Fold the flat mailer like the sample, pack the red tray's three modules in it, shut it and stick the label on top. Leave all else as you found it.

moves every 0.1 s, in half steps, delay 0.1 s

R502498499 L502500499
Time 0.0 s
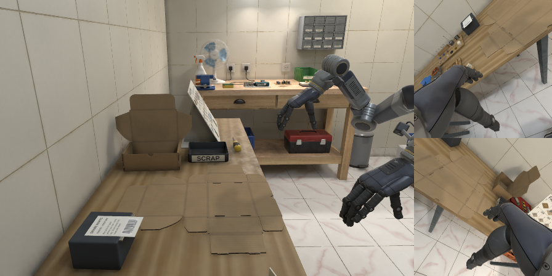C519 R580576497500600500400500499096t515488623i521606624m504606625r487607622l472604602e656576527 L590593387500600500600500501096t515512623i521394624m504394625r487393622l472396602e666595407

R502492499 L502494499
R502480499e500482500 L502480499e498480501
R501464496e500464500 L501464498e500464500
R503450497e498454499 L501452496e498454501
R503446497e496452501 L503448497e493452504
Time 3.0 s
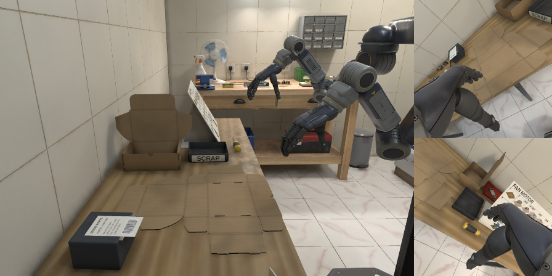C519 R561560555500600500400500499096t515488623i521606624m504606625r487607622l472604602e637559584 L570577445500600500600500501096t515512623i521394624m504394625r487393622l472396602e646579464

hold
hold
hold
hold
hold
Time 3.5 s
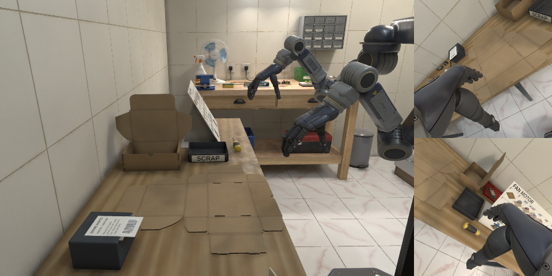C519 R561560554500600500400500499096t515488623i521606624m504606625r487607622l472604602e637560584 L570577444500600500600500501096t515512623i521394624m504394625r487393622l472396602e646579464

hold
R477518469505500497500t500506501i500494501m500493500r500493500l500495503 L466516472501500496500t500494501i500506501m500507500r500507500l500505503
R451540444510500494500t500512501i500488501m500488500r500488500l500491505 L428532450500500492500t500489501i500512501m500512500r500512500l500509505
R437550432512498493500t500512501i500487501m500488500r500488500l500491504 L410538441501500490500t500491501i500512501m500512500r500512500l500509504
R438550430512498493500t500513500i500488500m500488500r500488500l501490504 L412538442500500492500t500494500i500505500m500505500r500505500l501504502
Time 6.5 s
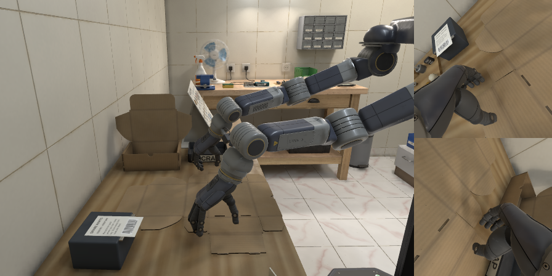C519 R501612498519593531402521498042t515518624i521576625m504576625r488576622l472578609e584549524 L507612407521598501598479501075t515498624i521409626m504408625r488408622l473408608e593559435

hold
R504498501
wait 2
Le502508486
Le505520474
Le506524469
Le507522467
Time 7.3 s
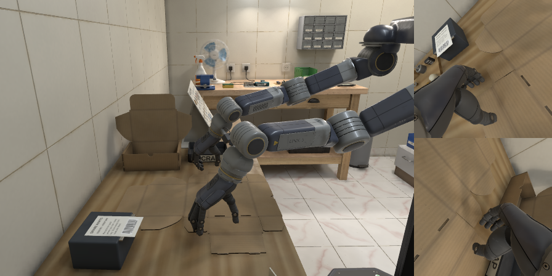C519 R501612499519593531402521498042t515518624i521576625m504576625r488576622l472578609e584549524 L507611407521598501598479501075t515498624i521409626m504408625r488408622l473408608e594561433

Le505518466
Le505516466
Le505514464
Le503510464
Le503508466
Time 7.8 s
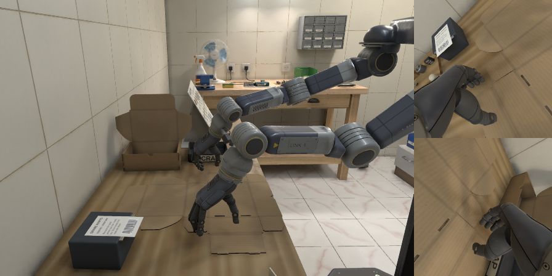C519 R501612498519593531402521498042t515518624i521576625m504576625r488576622l472578609e584549524 L507611407521598500598479501075t515498624i521409626m504408625r488408622l473408608e596567425

hold
hold
hold
hold
Re503506490
Re506516485
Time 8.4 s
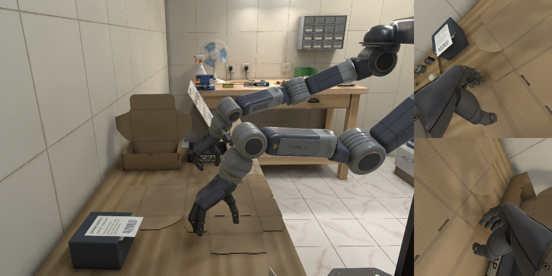C519 R501612498519593531402521498042t515518624i521576625m504576625r488576622l472578609e584549524 L507612407521598501598479501075t515498624i521409626m504408625r488408622l473408608e597569421

Re508520479
Re508520477 Le498498491
Re508518477
Re508516477
Re509514475
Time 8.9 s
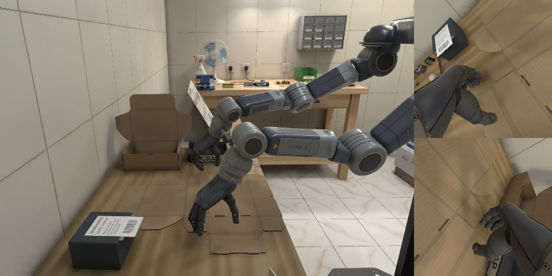C519 R501612499520593531402521498042t515518624i521576625m504576625r488576622l472578609e586555520 L507611407521598501598479501075t515498624i521409626m504408625r488408622l473408608e597569420

Re509512473
Re507510473
R504500499e507508473
Re507506473
hold
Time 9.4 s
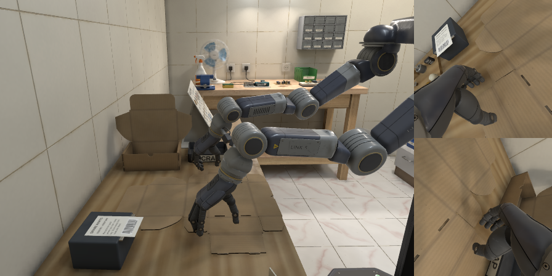C519 R501612498519593531402521499042t515518624i521576625m504576625r488576622l472578609e589559514 L507612407521598501598479501075t515498624i521409626m504408625r488408622l473408608e597569420

Re501500488
hold
R504498501
hold
hold
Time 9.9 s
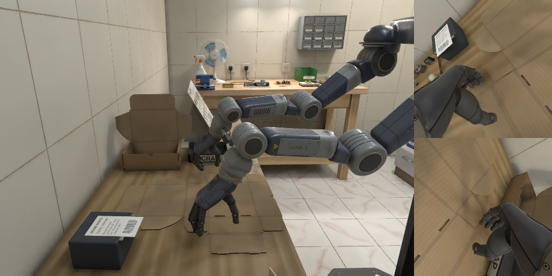C519 R501612498519593531402521498042t515518624i521576625m504576625r488576622l472578609e590560512 L507612407521598501598479501075t515498624i521409626m504408625r488408622l473408608e597569420

R505524503 L506524502
R509546504 L510546503
R518534503 L518536503
R528516503 L524508502
R550516507 L542504505
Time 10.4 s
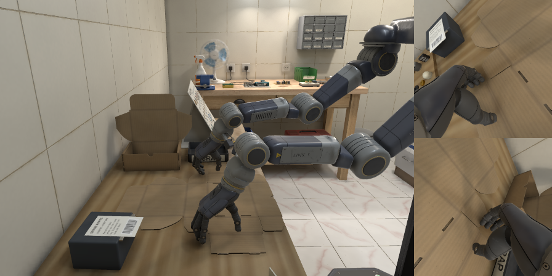C519 R502617498518593531402519498042t515518624i520576625m504576625r488576622l472578609e592562512 L509617407520598501598480501075t515498624i521408626m504408625r488408622l473408608e599572420

R568516510 L558504507
R575516515i502496500 L567504513
R574516519i502495500 L566502517
R572516523i502494500 L565502521
R570516527i502494500 L562502524
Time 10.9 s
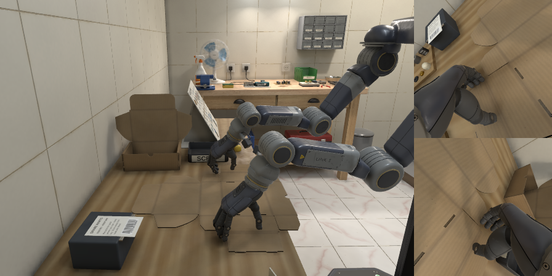C519 R517617501516594531402517498044t515518624i521578625m504576625r488576622l472578609e603577518 L524618410519598501598481501076t515498624i521408625m504408625r488408622l473408608e611582423

R568516532i501494500 L561502528m500501500
R568516534i501494500 L560502532
R567514538 L557502536
R560512539 L552502536
R539506527 L533494525
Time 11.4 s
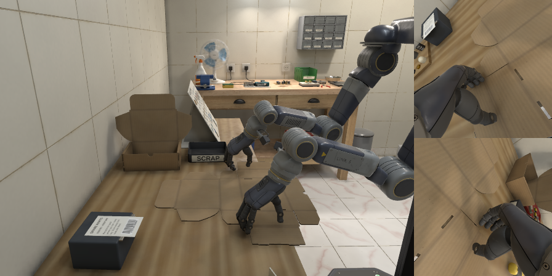C519 R531617508516594531402518498041t515518624i522573625m504576625r488576622l472578609e617587523 L537618416519598501598481502076t515498624i521408625m504408625r488408622l473408608e624590424

R522494510i500499500 L512484511499502498500m500501501
R537468493498498501500 L504464518500514500500
R563446479493496513500i499502500 L508450531504526501500m500499500
R588454465485492525500i499503500 L506464547505540505500
R600474452481490534500i499503500 L501488558504548507500
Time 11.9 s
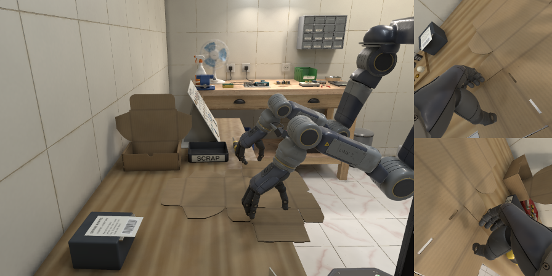C519 R545610508511596527401513495041t515518624i522572625m504576625r488576622l472578609e626591524 L542610424519598499597481488075t515498624i521408626m504408626r488408622l473408608e626590425

R602486444478488538500 L496500563506552508500
R600490441477488540500 L492502562507552506500
R598490443477488540500 L493504560507552506500m500501500
R598490443475488539500 L493504560506552508500
R600490443475488539500 L493502560506552508500
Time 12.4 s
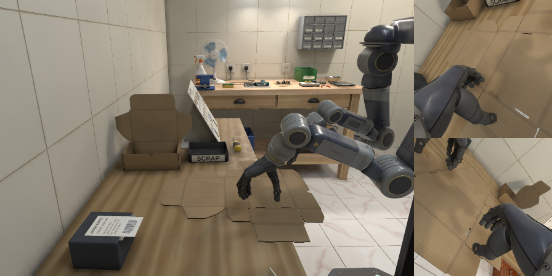C519 R570606492473596506404475486042t515518624i521575625m504576625r488576622l472578609e669595523 L540610441512599497581489442075t515498624i521408626m504408625r488408622l473408608e623589426

R592492448478488538500 L494502561506552508500
R559494466486490523500 L494502561506550508500
R522498485 L493504560506550508500
L491504560506552508500e469478515
L492504556506548508500
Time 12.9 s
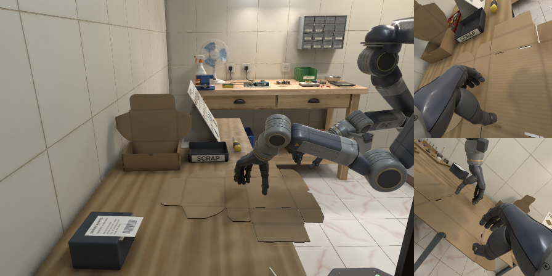C519 R584604482454588491413453484042t515518624i521575625m504575625r488576622l472578609e701580526 L537611457503600498544497410075t515498624i521408626m504408625r488408622l473408608e617585427

L499500535503530505500
L503498511
hold
hold
hold
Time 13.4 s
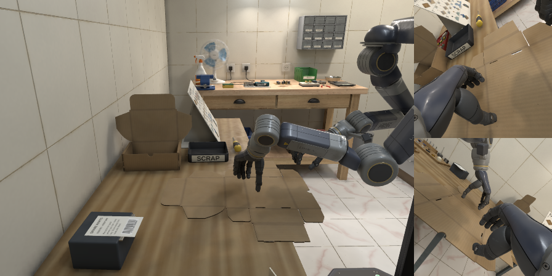C519 R584604482454588491413453484042t515518624i521575625m504575625r488576622l472578609e701580526 L536612464500600500527500404075t515498624i521408626m504408625r488408622l473408608e612582429

hold
hold
L502500501
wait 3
R503534472500504500500e508494461 L503518497500502500500
R504566445500508500500e511490426 L503538495500506500500
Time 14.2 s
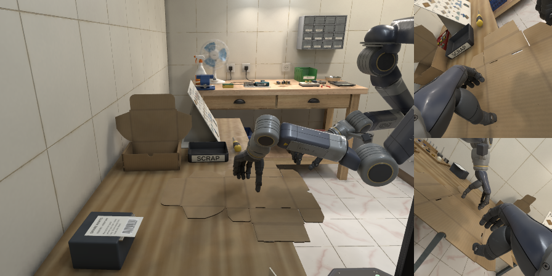C519 R584604482454588491413453484042t515518624i521575625m504575625r488576622l472578609e701580526 L536612464500600500527500404075t515498624i521408626m504408625r488408622l473408608e612582429

R496582437e499498423 L506546493502506501500
R487580447e483508440 L506542493502504501500
R475552471e468520471 L503526497
R467516493e463526501 L505522497498502499500
R475488502e474522514 Lm500499501
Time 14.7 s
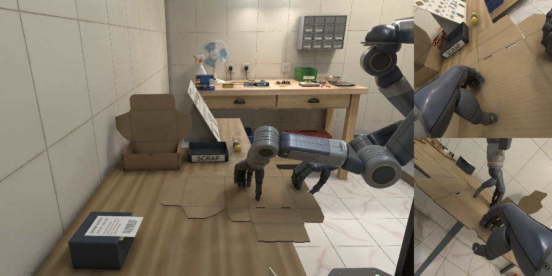C519 R582622470454589493412454487042t515518624i521575625m504576625r488576622l472578609e698581510 L537619463500600501524501403075t516499624i521408626m504409625r488408622l473408608e613583428

R487472501500500500500e486512513 Lt499499500
R492462500e488510513 Li500499500
R488458499t500503500
R484458500 Lt498499500
R479458501t500506500
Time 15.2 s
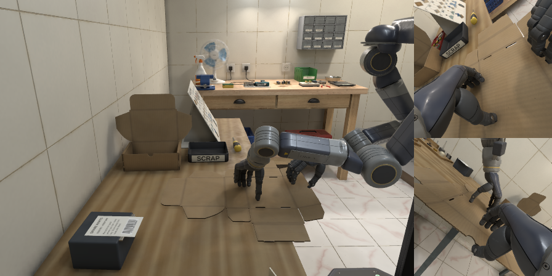C519 R577616470454588493413453487046t515514624i521575625m504576625r488576622l472578609e693585513 L537619463499600500523500403075t516499624i521408626m504409625r488408622l473408608e613583428

R473462501t500508500
R467466500t500510500 Lm500498500
R462472502t500511499 Lt498499500
R460476502t500504499r500497500l500497500
R456482501502500494500t500512498i500495499m500497499r500494500l500495500 Lt498498501
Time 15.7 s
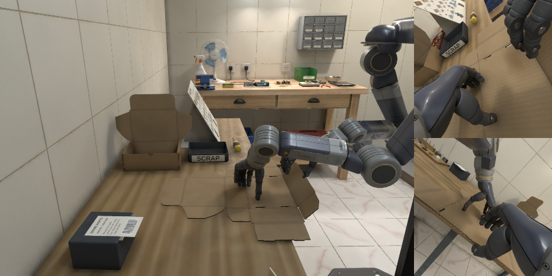C519 R571607470454588493413453487046t515514625i521575625m504576625r488576622l472578609e683590516 L537619463499600500524500403075t515499624i521408626m504408625r488408622l473408608e613583428

R454490502501500488500t501524495i500489498m500494498l500495500 Li501500500
R453500504502500486500t503537491i500484497m500491498
R454506502502500486500t503536489i500486496m500493498
R456512503504502486500t502522493i500492498m500494499r500499500l500499500
R458520503504502486500t500506499i500498500m500496500r500494500l500494500 Lm500498501
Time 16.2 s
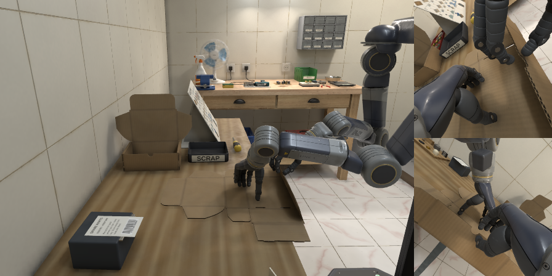C519 R560605470463593494408462486009t517539619i521559622m504567623r488570622l472572609e660596524 L537619463499600500524500403075t516498625i521408625m504408625r488408622l473408608e613583428

R465524501502500486500t497474509i500511504m500503503r500499500l500499500 Lt499498500i500502500m500500501
R473526501501500488500t497470509r500501500 Lt499493500i500504500m500502500
R485522502502500492500t497467508 Lt500487500i499507500m500503500
R498520499t496468505 Lt500488500
R506520500501500496500t495467504 Lt499491501i500504501m500502501
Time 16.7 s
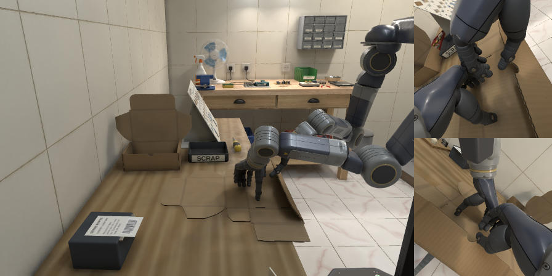C519 R552608471471596496405471486014t518539622i521568625m504568625r488569622l472571609e642595530 L537619463499600500523501403075t516498624i521409625m504409625r488408622l473408608e613583428

Rt495466502 Lt499493501i500502501
Rt495465502 Lt499495500i500501500m500501500
Rt495463501 Lt499496500m500501500
R510526503t495463500 Lt499495500
Rt495463500 Lt499496500
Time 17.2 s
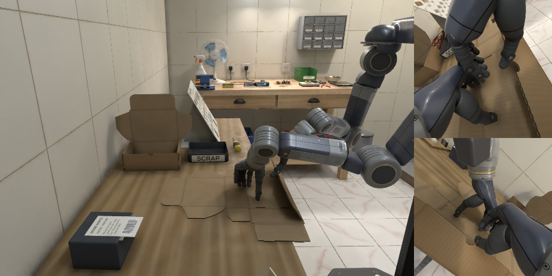C519 R551607470472596495405472486020t517533624i521568625m504569625r488569622l472571609e640595530 L537619463499600500523501403074t516498624i521410625m504408625r488408622l473408608e613583428

Lt499497500i500500501
Rt493464500 Lm500500501
Lt499498500i500499500
hold
Rt493466499
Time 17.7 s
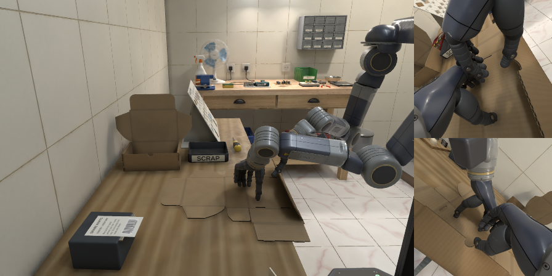C519 R551606470472596495405472486024t517529624i521568625m504569625r488569622l472571609e639595530 L537619463499600501523501403074t516498624i521410626m504408625r488408622l473408608e613583428

Lt499499501
Rt492466499
hold
hold
Rt491467499
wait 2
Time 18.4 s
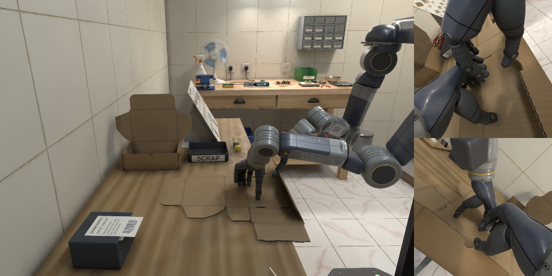C519 R551606470472596495405472486024t517529624i521568625m504569625r488569622l472571609e639595531 L537619463499600501523501403074t516498625i521410625m504409625r488408622l473408608e613583428

hold
Rt491468499
Rt491469499
hold
Rt491470500
hold
Rt491471500
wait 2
Rt493473499
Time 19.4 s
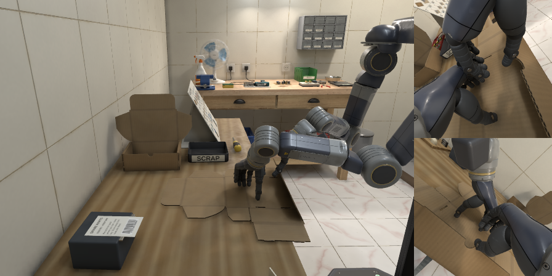C519 R551606470473596496405472486026t514527624i521568625m504569625r488569622l472571609e639595531 L537619463499600501523501403074t516498625i521410625m504409625r488408622l473408608e613583428

Rt494474499
hold
hold
Rt495475500
Rt495476500
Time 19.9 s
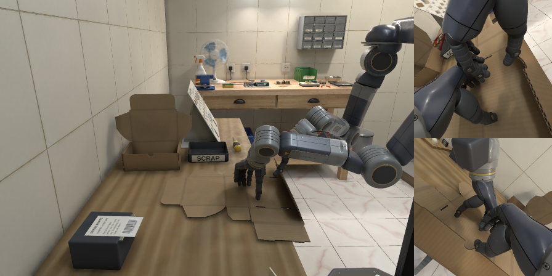C519 R552606470473596496405473486028t514526624i521568625m504569625r488569622l472571609e639594531 L537618463498600501523501403074t516498625i521410625m504409624r488408622l473408608e613583428

hold
Rt495478500
hold
hold
hold
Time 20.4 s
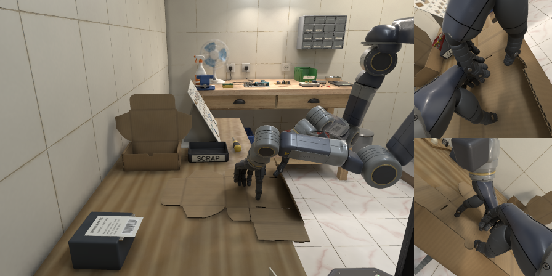C519 R552606470473596496405473486028t515525624i521568625m504569625r488569622l472571609e639594531 L537619463499600501523501403074t516498625i521410625m504409624r488408622l473408608e613583428

hold
hold
Rt496477500
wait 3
R509532504501500502500t496472499i500504500m500504500r500504500l500504500
R526520503500500508500t496469498i500507500m500507500r500506500l500507500
R545510501498500516500t495468498m500506500
R555510502499500518500
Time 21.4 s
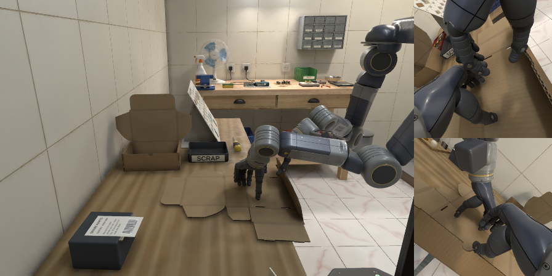C519 R555604470470595495406470486043t516515625i521573625m504574626r488574622l472576609e641595530 L537618463499600501523501403074t516498625i521410625m504409624r488408622l473408608e613583428

R549494501496500524500t498496499 Lt499500500i500499500
R548490498497500520500t502510501e640480438
R544496499498500516500t503516501e619470447 Lt498498500i500498500m499498501
R544500497499500512500t503515500e596468465 Li500497500
R542502497500498508500t503513500e575472480 Lm499498501
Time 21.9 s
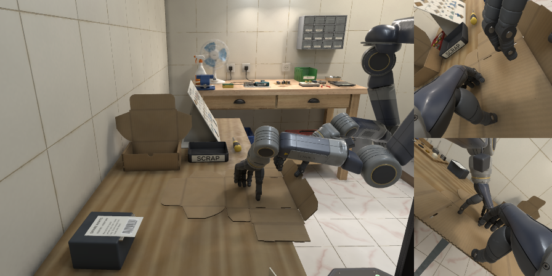C519 R567604471456590494411456487051t513510624i521575625m504575626r488575622l472578609e676593516 L537619463499600501523501403075t516499624i521409625m504409625r488408622l473408608e613583428

R525504498t503510500
Rt502507500 L503522497t498498500
Rt501502500 Li500501500
Rt500498501 Lm500497501
Lt498497500
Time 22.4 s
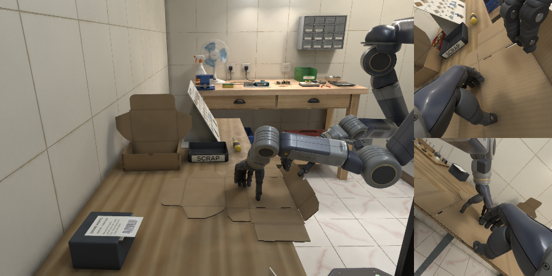C519 R572605470454588493413453486038t516522624i521575625m504575626r488575622l472578609e686589514 L537619463499600501523501403076t516499624i521407625m504409625r488408622l473408608e613583428

Rt499496501
R498502499 Lt497497500m499497502
Rt499497500
R498502499
hold
